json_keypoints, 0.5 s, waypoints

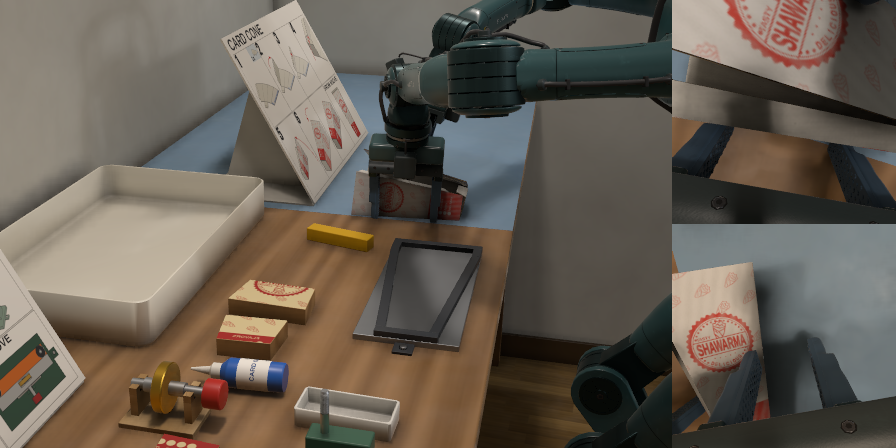R 501 -61 844, 22 17 -96, 9 -98 -15, 41. L 493 59 796, 3 -11 -99, -99 -16 -1, 80. Base. Camera 196 1377 1317, 27 -89 -37, -95 -30 1
{"right": {"points": [473.9, -81.1, 959.4, 498.0, -30.9, 848.8, 503.3, -91.0, 839.5]}, "left": {"points": [489.3, 73.2, 914.7, 443.7, 51.3, 794.9, 542.5, 67.7, 796.1]}, "base": [0.0, 0.0, 0.000]}

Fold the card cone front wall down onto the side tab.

{"right": {"points": [476.8, -46.6, 969.7, 497.7, -5.1, 854.9, 506.9, -65.5, 851.1]}, "left": {"points": [484.9, 105.7, 909.0, 443.7, 55.3, 796.4, 542.5, 72.0, 797.4]}, "base": [-0.2, -0.1, 0.000]}
